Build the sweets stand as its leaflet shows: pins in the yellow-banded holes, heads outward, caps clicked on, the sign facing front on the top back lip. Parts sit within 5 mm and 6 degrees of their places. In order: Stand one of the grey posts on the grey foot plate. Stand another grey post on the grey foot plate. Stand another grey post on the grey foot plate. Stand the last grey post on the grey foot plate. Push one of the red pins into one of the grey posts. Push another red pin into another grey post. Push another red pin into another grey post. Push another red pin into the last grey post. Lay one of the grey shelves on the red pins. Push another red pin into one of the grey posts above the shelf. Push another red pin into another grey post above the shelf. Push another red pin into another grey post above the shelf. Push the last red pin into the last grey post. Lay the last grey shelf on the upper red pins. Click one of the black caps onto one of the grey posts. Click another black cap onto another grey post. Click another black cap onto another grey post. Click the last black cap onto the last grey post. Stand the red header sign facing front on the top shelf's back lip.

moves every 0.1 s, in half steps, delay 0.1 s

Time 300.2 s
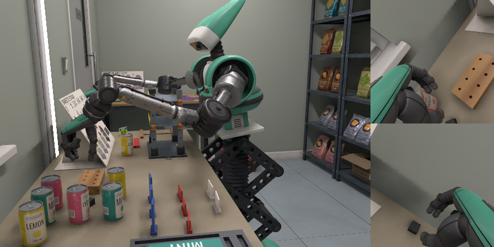C511 R366570674491599486403488480035t515522625i523572626m506572625r490540566l479539559e471539717 L425571474500600500595500470038t515480624i524427625m507427625r490460566l478461560e518547500

L515530462500506500500
L508514480
hold
L500500500497500500500
hold
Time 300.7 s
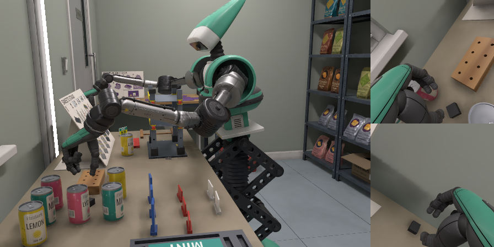C511 R366570674491599486403488480035t515522625i523572626m506572625r490540566l479539559e471539717 L428577467500600501594500466038t515480624i524427625m507427625r490460566l478461560e517547500

hold
R490522497500502500500m500499500 L507516493500502500500
R479544495500504500500 L511534485502502499500
R474560494500506500500 L509546489
R471562494500506500500 L502550496
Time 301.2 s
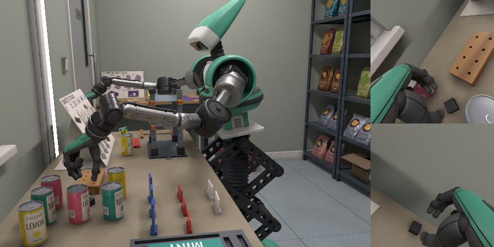C511 R363576673491599486402488482034t515522625i523572626m506571625r490540566l479539559e470541715 L429581465500600500594500465038t515480624i524427625m507427625r490460566l478461560e518547500

R478560496 L500552500
R483552497500502503500 L500552500
R490546500 L500544500
R494540499 L501536502t500497500i500503500m500502500
R497534500500502500500 L500526500t500495500i500505500m500505500
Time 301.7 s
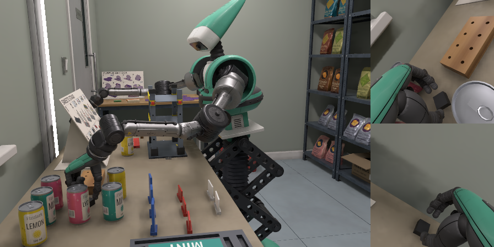C511 R359591673490599486402488484034t515522625i523572626m506571625r490540566l479539559e468546709 L429594465500600501594500465038t515479624i524427625m507427625r490460566l478461560e518551502

R500530500t500503500i500496500m500497500 L500520500t500495500i500505500
R500524500t500506500i500494500m500495500 L500512500t500496500i500505500m500505500
R501518502i500494500m500495500 Lt500496500i500505500m500505500
R500510500t499505500i500494500m500495500 Lt500496500i500505500m500505500
Rt499501500i500498500m500499500 L503496500t500500499i500501500m499500500
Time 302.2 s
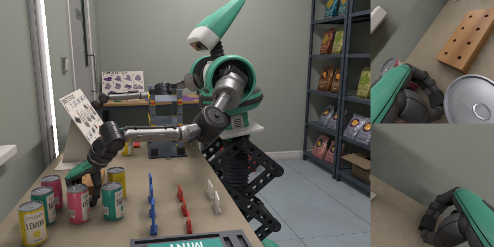C511 R358597672490599486402488485025t516526625i523567626m506567626r490540566l479539559e468548707 L429598465500600500594500465025t515474625i524434626m507434625r490460566l478461560e517553503

Rt500509497i500495498m500497498r500500499 L500486500t501492498i499504499m499503499r500500499l501500499
R501500502t502517495i499492497m500493497r500500497l500500498 L500472500t501483495i499507497m499506497r500500497l501500497
R501488502t503523493i499489497m499490496 L500454500t502478493i499510496m500510496
R503472500t503521493r500500497l501500497 L500442500t502479494i499510497r500500497l501500497
R507454500t503521493r500500497 L500434500r500500497l501499497
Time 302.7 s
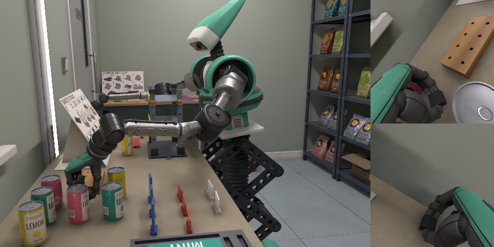C511 R358596673490599486402488485022t515528624i524565626m506566625r490540563l479539557e468548707 L429591465500600500594500465022t515472624i524435625m506435625r490460563l479461557e518551502

R511446502i498489496l501500498e503478522 L501434502r500500497
R511446502i498488496m500490496r500500497l500500498 L503442500i498511497r500500497l500500498
R510456503 L502456499r500500497l500500498
R506476501r499500497l500500498 L500476500
L500492500
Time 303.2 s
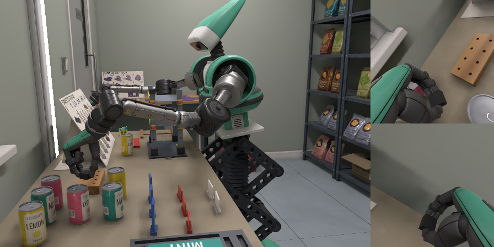C511 R361584673489599486402487485022t516528624i524565625m506565625r491540559l479539554e469544711 L430577465500600500594500465021t515472624i523435625m507435625r491460559l479461553e517547500

Rr500501498l500501498 Lr499499499l500499499
hold
R502496499 L500494500
R509482496498500501500r499501499l500501499 L501464504r500499499l500499499
R519466492497502502500 L500434514
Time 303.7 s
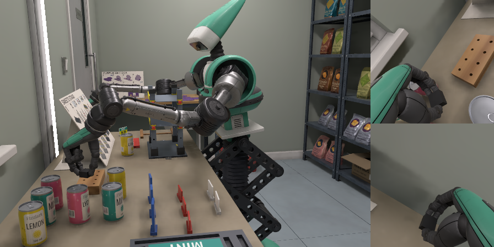C511 R361583673490599486402488485021t516529624i524565625m506565625r491541557l479540552e469544712 L429576465500600500594500465021t515472624i523435625m507435625r490459557l479459552e517546500

R528450487497504502500 L499422543502498503500
R531442485496506501500r500502499l500501499 L499426572505496504500r500498499e525498490
R533436484494506502500 L501434590507496503500
R534436483494504502500 L500438596508496504500
R534438483494504502500 L498444597508494504500
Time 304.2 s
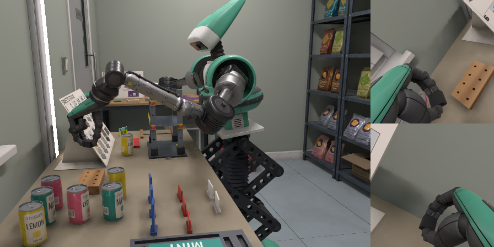C511 R368569669487598483402485490021t516529624i524565625m506565625r490543556l478542551e472541718 L429557481498600503595503468021t515472624i523435625m507435625r490457556l478459551e521544498

R532436482495506503500 L498444597510494503500
R533436481495506503500 L498442597510494503500
R534436483494504502500 L498442597508496504500
R534436483494504502500e505478514 L498442597508496504500
R534438483494506502500 L496442598508496504500
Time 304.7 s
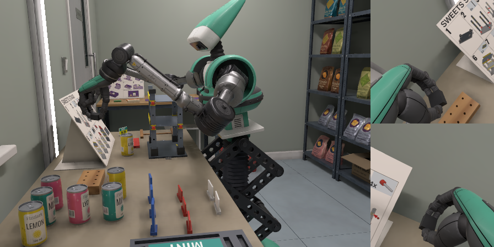C511 R377553664483596479402481495021t516529624i524565625m506565625r490543556l478542550e475538722 L428542507494599509596508473021t515472624i523435625m507435625r490457556l478459551e521546498

R535440480494506502500 L496446598508494504500
R537438479495506503500 L498448600508494504500
R539442479495506503500 L499454602510494503500
R540442481494506502500 L498458604510496503500
R541444478494506502500 L498462607508496504500
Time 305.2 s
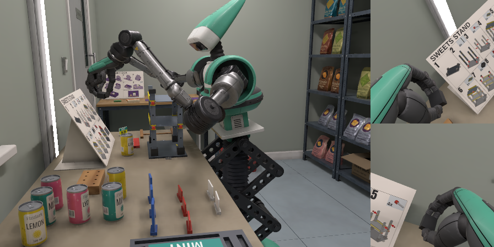C511 R386537658478594475402478502021t516529624i524565625m506565625r490543556l478542550e476533724 L428529533490598516597513479021t515472624i523435625m507435625r490457556l478459551e512545502

R543444477492506503500 L498464607508494504500
R544444476493506505500 L498466607508494504500
R545448477493508505500 L498466607509494506500
R544448476492508503500e495480496 L498466607509494506500
R543450477492506503500e494478495 L498468607508494504500t501480494
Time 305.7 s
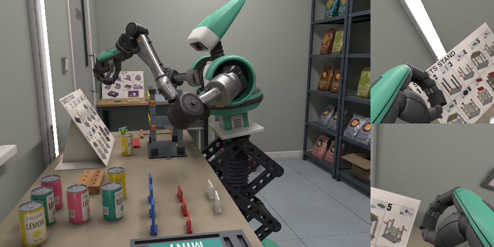C511 R397523652473592471404475510021t516529624i524565625m506565625r490543556l478542550e475530724 L427519562485596522597519485021t515472624i523435625m507435625r490457556l478459551e499543509

R539456479494506502500 L497468603508494504500
R532464482496504501500 L499470594508496504500
R522472487497504502500 L499476574505496504500
R517480490t501520494m500491497 L498484553504498502500
R511490495 L500492527
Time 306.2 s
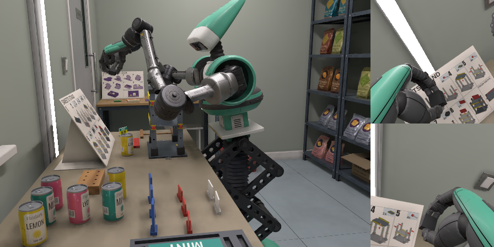C511 R405513647469590468405473516021t516529624i524565625m506565625r490543556l478542550e473526723 L426512586481595526597522490021t514472624i523435625m507435625r490457556l478459551e486538521

L501496509503500500500
hold
hold
hold
hold
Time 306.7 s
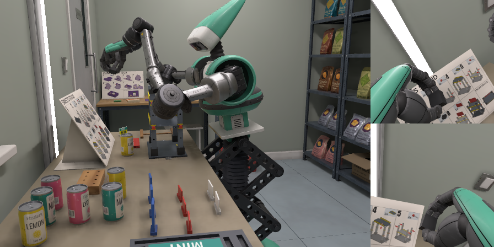C511 R406512647469590468405473516021t515528624i524565625m507565625r490543556l478542550e473525722 L426511588481594527597523491021t514472624i523435625m507435625r490457556l478459551e484537523

R500498500 B497500502
B488498508
B475496516
R511494502498500501500 B462494524
B451492531
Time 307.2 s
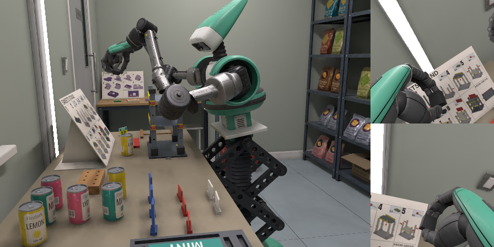C511 R410513644471590467404474513021t515528624i524565625m507565625r490543556l478542550e475525722 L432512586480594527597522494021t514472624i523435625m507435625r490457556l478459551e491537523

B442491536
B438490540
R501500502 L501500502498500501500 B437489541
Rt503521494 B438489540
B442490537
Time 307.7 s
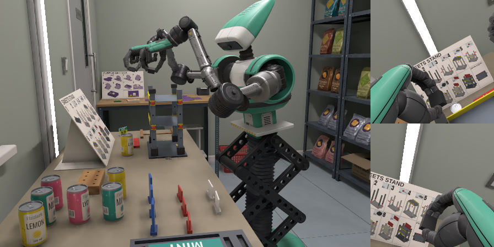C511 R440512635475589463404473500021t515528624i524565625m507565625r490543556l478542550e491525721 L470511580476594523597523507021t514472624i523435625m507435625r490457556l478459551e533537526

B450492532
B460493526
B472496518
B485498510
hold
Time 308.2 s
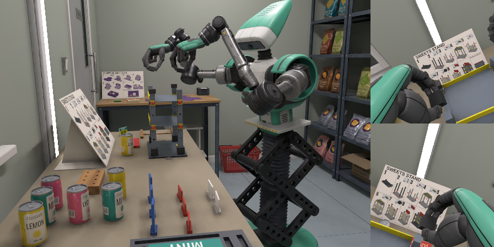C511 R461511632479589460404473491021t516528624i524565625m507565625r490543556l478542550e504525722 L495511581473594521596524516021t514472624i523435625m507435625r490457556l478459551e567537533

hold
hold
hold
hold
R506526498 L506528498
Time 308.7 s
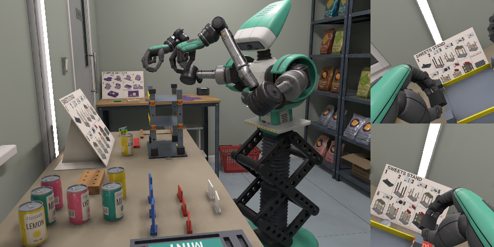C511 R460512632479589460404473491021t516528624i524565625m507565625r490543556l478542550e505525722 L495512580474594521596523517021t514472624i523435625m507435625r490457556l478459551e568537533

R504556492 L504560492t503480494
R503564490 L503566490
R504548492 L504548492
R505526497 L505526497
hold
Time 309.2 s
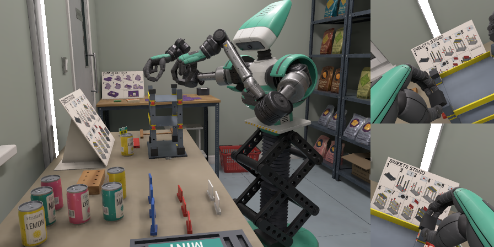C511 R461524630479589461404473491021t516528624i524565625m507565625r490543556l478542550e507530725 L496524578474594521596523517021t515472624i523435625m507435625r490457556l478459551e574545531

R500498500
hold
hold
hold
L500500500
R500498500
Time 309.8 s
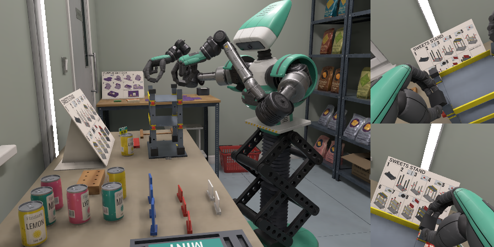C511 R461524630479589460404473491021t516528624i524565625m507565625r490543556l478542550e507530725 L496524578474594521596523517021t515472624i523435625m507435625r490457556l478459551e575546531

L499500498
hold
hold
hold
R493506505495500496500 L496506505493498500500
R486512508493502493500 L494512509488496501500
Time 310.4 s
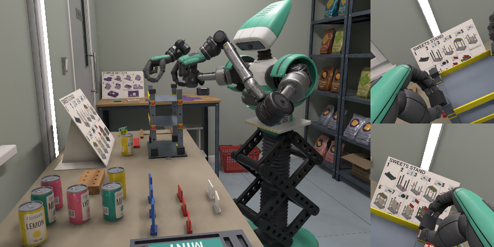C511 R461524630479589460404473491021t516528624i524565625m507565625r490543556l478542550e507530725 L496524578474594520596523517021t515472624i523435625m507435625r490457556l478459551e575546531

R489510508494502495500
L500502503497500500500
hold
hold
hold
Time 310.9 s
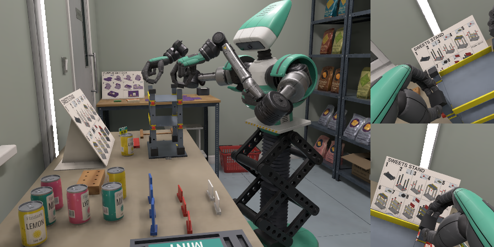C511 R459525631481588457403476492021t516528624i524565625m507565625r490543556l478542550e508531727 L495526579474595515596524517021t515472624i523435625m507435625r490457556l478459551e574545531

R499502506502500499500t503521493i499489497m499491497 L500502500
R500504507502502499500 L500506500
R501506504 L500508500
R501508502 L500508500
R500506500 L500506500
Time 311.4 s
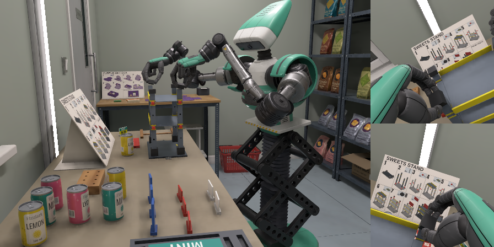C511 R459527632481589458403476493021t517529624i524565626m507565625r490543556l478542550e508531727 L495527579473595515596524517021t515472624i523435625m507435625r490457556l478459551e575546531

R500506500 L500506500
R499504498 L498504501
R498502497 L497500502
R497500495 L495498503
R497498495 L493500505
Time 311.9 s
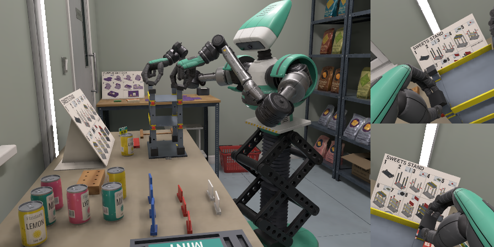C511 R459528632481589458403476493021t517529624i524565626m507565625r490543556l478542550e508532727 L494528579473595515596524517021t515472624i523435625m507435625r490457556l478459551e575547531

R497500495503500498500 L493502505499498498500
R497500495505500497500 L495502503497498495500
R497502495507500495500 L497502502495500493500
R498502497507500495500 L497502502494500495500
R499504498507500495500 L497504502494500495500
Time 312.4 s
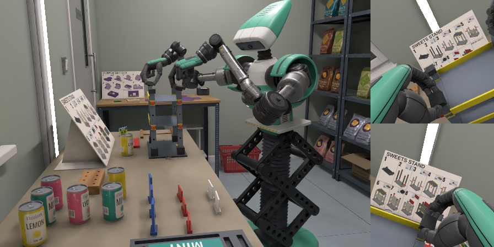C511 R458528630484591461402480492021t517529624i524565626m507565625r490543556l478542550e506532725 L493529580477596513596521517021t515472624i523435625m507435625r490457556l478459551e573545532

R499504498507500495500 L498506501495500493500
R498504497508500494500 L498504501494500492500
R498502497510500493500 L498504501493500490500
R499500498513500491500 L497504502491500487500
R499500498513500491500 L498502504491500487500
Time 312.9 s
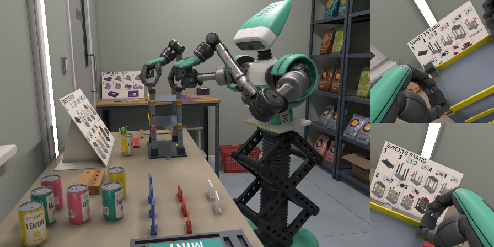C511 R457529630489594468401486491021t517529624i524565626m507565625r490543556l478542550e504530721 L493530580484598507598515516021t515472624i523435625m507435625r490457556l478459551e570542534

R497502500513500491500 L500502503491500487500e486474505
R499504498513500491500 L501502502491500487500
R500502500513500491500 L502502499492500489500e492470499
R500502500510500493500t501521493i498488496 L500504500493500490500
R500500503507500495500
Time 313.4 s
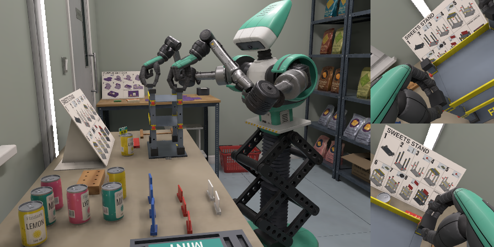C511 R458530630498598479401496490021t517529624i524565626m507565625r490543556l478542550e502528715 L493531580495600499599505515021t515472624i523435625m507435625r490457556l478459551e566536535

R500498500e500492500 L500500500
hold
hold
hold
hold
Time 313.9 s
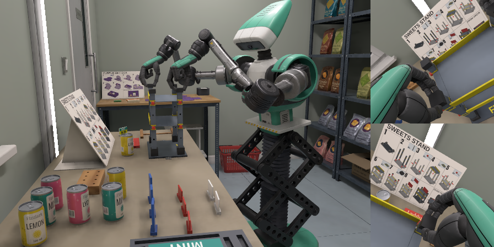C511 R458530631499598481401497490021t516529624i524565625m507565625r490543556l478542550e501527714 L493531580497600497599504515021t515472624i523435625m507435625r490457556l478459551e566535535

R498506501t503532486i497482493m499485493r500500501l501500501 L498506501t503469487i498517494m499515493
R497512500t505544476i496475490m498478489 L497512500499500498500t505456477i497523490m498521489
R497514500t505545475 L497516500i497524490m498522489
R496518498t505545475i497474489m500477489 L496520498t506456477i498525490
R494524499i498473489r500500499 L493524497499500498500t507456476
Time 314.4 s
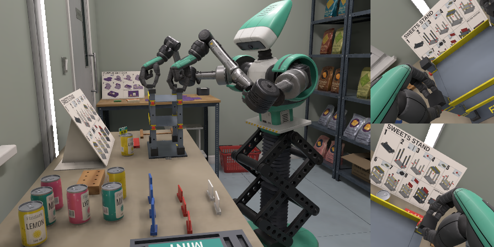C511 R457531631499598480401496489020t516530624i522566625m503565625r490543557l479542551e502527714 L493532580497600497599504515017t514469623i523435625m500439623r490457556l478459551e566535535

R492528499502500496500 L492526499t506460478i494531487m504508497
Lt504460478i490527490m502503499
R494522495t503546474i489478491l500500499 Le505502497
R497514492 L493514500t504462478i493530489m501506497
R499504496 L496504501e501484494
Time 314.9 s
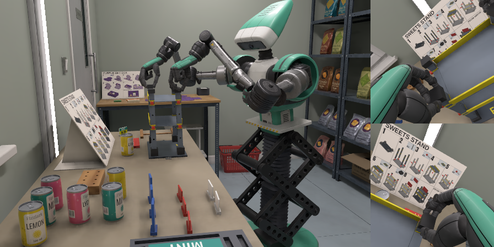C511 R457532631499598480401497490020t519530624i528564625m510565625r490543556l478542551e502528714 L493532580496600497599505515009t518464622i528430626m504449619r490457556l478459551e566535535

R500494497t504545475i494475490 L497496502e501478494
R502488499 L500488503e501476494
R503488498 L501488502e500482497
hold
hold
